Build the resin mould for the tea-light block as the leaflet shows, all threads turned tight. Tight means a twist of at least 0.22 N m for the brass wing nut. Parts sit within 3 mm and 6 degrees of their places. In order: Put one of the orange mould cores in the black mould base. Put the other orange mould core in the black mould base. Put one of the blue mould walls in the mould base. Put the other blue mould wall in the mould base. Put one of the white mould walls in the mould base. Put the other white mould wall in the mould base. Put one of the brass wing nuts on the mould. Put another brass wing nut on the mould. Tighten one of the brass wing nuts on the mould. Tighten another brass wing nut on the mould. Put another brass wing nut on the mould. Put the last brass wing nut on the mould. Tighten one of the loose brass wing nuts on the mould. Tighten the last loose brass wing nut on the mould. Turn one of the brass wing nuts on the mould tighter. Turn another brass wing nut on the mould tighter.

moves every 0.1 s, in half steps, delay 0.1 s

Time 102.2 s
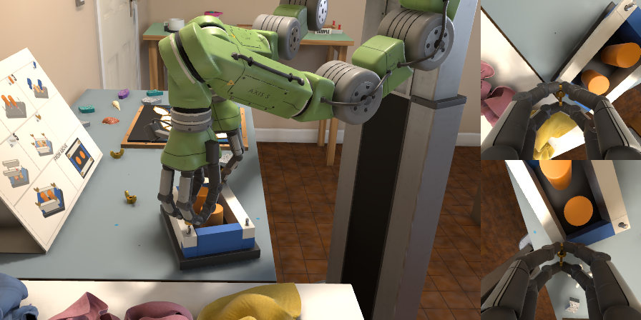C524 R493602473512599498402513516000t518495646i518508645m482505645r482496645e522548542 L482598426500600500559500581000t519506645i518493645m482495645r482504645e547557463

Ri503461471 Li503538472
Ri503461471 Li503538472
Ri503461471 L501500501i503538472
Ri503461471 L501502501i503538472
Ri503461471 L501504504i503538472
Ri503461471 L501506504i504538472
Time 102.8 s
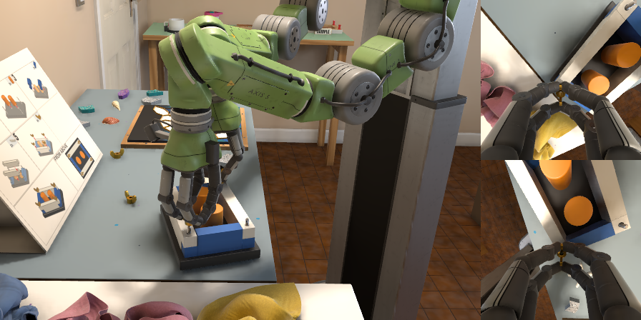C524 R493602473512599498402513516000t518495646i518508645m482505645r482496645e522548542 L482599426500600500559500581000t519506645i518493645m482495645r482504645e547557463

Ri503461471 L501508501i504538472
Ri503461471 L500508500i504538472
Ri503461471 L501508501i504538472
Ri503461471 L501508501i504538472
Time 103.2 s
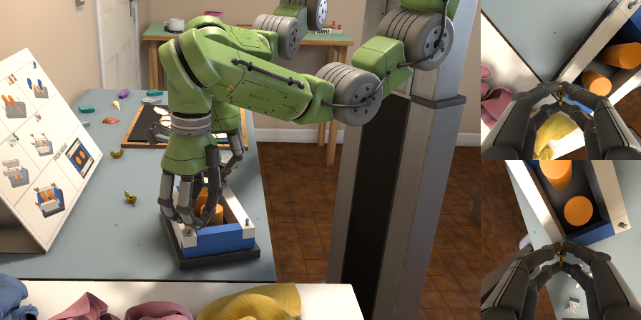C524 R493602473512599498402513516000t518495646i518508645m482505645r482496645e522548542 L482601426500600500559500581000t519506645i518493645m482495645r482504645e547557463

Ri503461471 L501508501i504538472
Ri503461471 L501508501i504538472
Ri503461471 L501506501i504538472
Ri503461471 Li504538472
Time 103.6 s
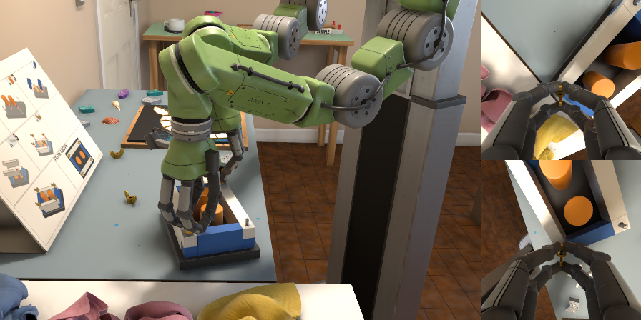C524 R493602473512599498402513516000t518495646i518508645m482505645r482496645e522548542 L482602426500600500559500581000t519506645i518493645m482495645r482504645e547558463

Ri503461471 Li504538472
Ri503461471 Li504538472
Ri503461471 Li504538472
R501500499502518507500t500517491i502474485m500476486r500523486 L503502503501518499500t499484492i503525486m500523487r500476486
R503500497507562518500t500503499i500495498m500495498r500505498 L500502503500562497500t500497499i501505498m500504498r500495498
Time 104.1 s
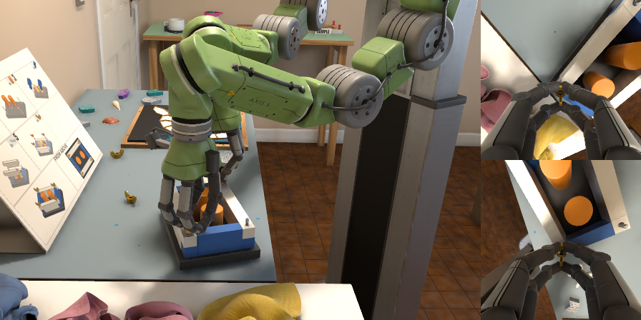C524 R493602473512599498402512517000t518495646i518508645m482505645r482496645e522548542 L482602426499600500560500580000t519506645i518493645m482495645r482504645e547558463

R503500497509602522500t500499500i500501500m500501500r500499500 L499502504499602499500t500501500i500499500m500499500r500501500
R501500496507622515500t500499500i500501500m500501500 L497500506500620500500t500502500m500498500r500502500
R499500496503626506500t500499499i500501500m500502500r500498500 L497500509501622499500t500502500i500500499m500498500r500502500
R496500496500628503500t500498499i500502499m500503500r500497500 L497500509501622499500i500502499
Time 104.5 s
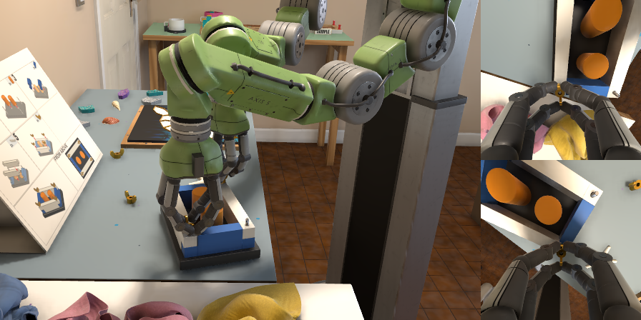C524 R494602473500600500436500577002t518493647i518511646m482507645r482495645e524551542 L482602426500600500597500523004t519507645i518488647m482493645r482506646e547557463

R494500497499628501500 L497498509500624500500
R497498500499628501500 L500498508500624500500i500505499r500499499
R500498503500626500500 L503498508500624500500
R503496503500624500500i500499501 L503498508500622500500i500506498
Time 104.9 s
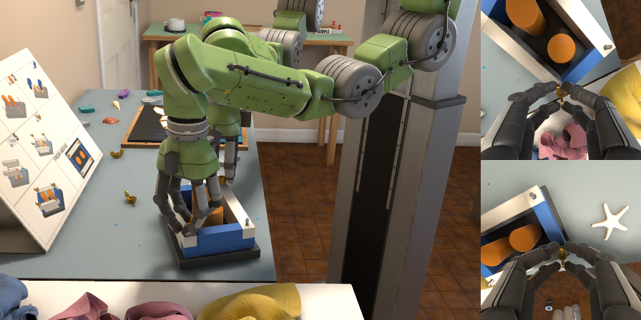C524 R493602472500600500521500598006t518491646i518513645m482512646r482492645e524555541 L480602426500600500580500440005t519508646i518487647m482492645r482509646e547554463

R503496503499626501500i500497500m500496498 L504500507500622500500r500497498e500480500
R503498503499626501500i500496500m500495498 L506500506500622500500i500506498r500495498e500480500
R501498501500626500500m500495498 L506498506500624500500i500506498r500495498e501480501
R501498501500626500500t499502500m500494498 L506498503500624500500e501482501
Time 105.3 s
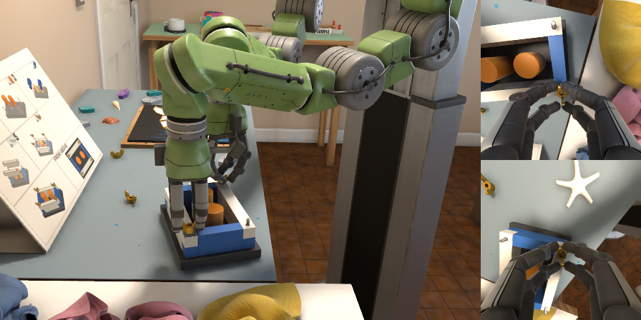C524 R493602472499600500590500544004t518490646i518510645m482512646r482492645e524559541 L480602427500600500507500400003t519508646i518489646m482492645r482510646e548550464

R501498501500626500500 L504498501500624500500i500505498r500494498
R501500501499626501500m500494498 L504498499500622500500
R501500501499626501500m500495498 L504498499499622501500r500494498
R503500500500624500500 L504498499499622501500i500505498r500495498
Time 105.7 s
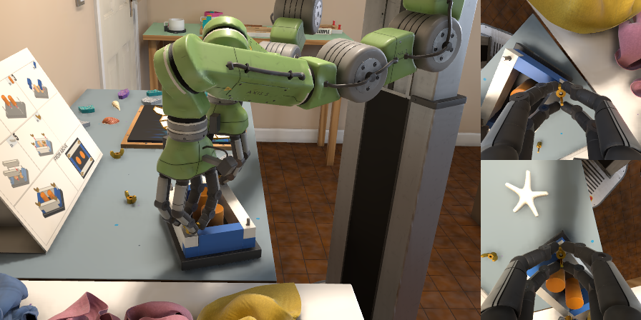C524 R493602472499600500590501457002t518491646i518509645m482509646r482492645e523562539 L481602427500600501428501430003t519508646i518490646m482492645r482508646e548547464

R503498500500624500500r500501500e497504494 L501498499499624501500i500505497
R501498501500626500500e499496499 L503498497500624500500r500496498e499488499
R501500501499626501500t501503499 L503498497500624500500e499480499
R501500501497624500500 L500498497499622501500m500501499
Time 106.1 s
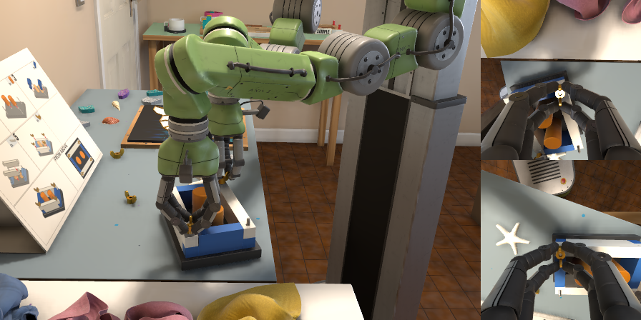C524 R493602472499600501523501403003t517490647i518509645m482509645r482491646e523564539 L481603427500600501401500510002t519508646i518490645m482492645r482506645e548544464

R503492500497600500500r500502499 L500490497499598501500i500505498m500502499
R501476499500540500500 L500474497499538501500
R500468500500474500500 L500464497499474501500i500505498r500497499
R501476501500418500500r500503499 L500472500499420501500m500503499
